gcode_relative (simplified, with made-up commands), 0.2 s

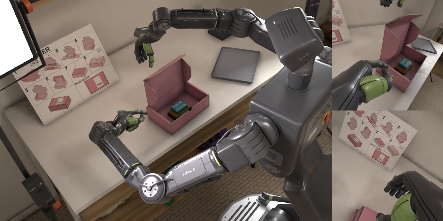R 622 60 1076, -14 19 -97, 98 -8 -16, 47, tips 15 16 124, 21 78 126, 4 78 125, -12 78 121, -27 80 110. L 492 224 921, -47 -56 -68, -77 64 1, 0, tips 33 -80 94, 29 -112 120, 5 -40 65, -10 -37 60, -22 -36 58. Base. Camera -294 837 2017, 51 -48 -72, -74 -67 -9

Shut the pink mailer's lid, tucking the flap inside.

T1 G91 G1 X-2.0 Y0.4 Z-2.8 A0.0 B0.0 C0.0 S46.8
T2 G91 G1 X10.5 Y-2.4 Z-12.7 A-0.1 B0.0 C0.5 S0.0
T2 M100 (thumb) 0.2 0.9 0.1
T2 M100 (middle) 0.2 0.0 -1.3
T2 M100 (ring) 0.0 0.0 -1.2
